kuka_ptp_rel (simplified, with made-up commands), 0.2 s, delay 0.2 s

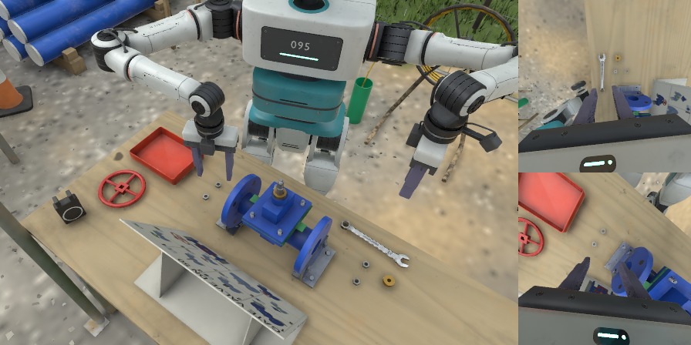R joints 91 45 -91 118 -89 89 -111, 390 -164 159, 0 0 -100, -8 100 0, 70. L joints 123 60 -104 105 -71 100 -61, 420 308 303, 0 0 -100, 96 -27 0, 36. Torso joints 352. Base. Camera 991 87 962, -61 -13 -78, -24 97 3

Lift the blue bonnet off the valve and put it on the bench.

R: PTP_REL {A1 3.62, A2 -7.04, A3 2.56, A4 -6.88, A5 4.03, A6 3.47, A7 5.27}
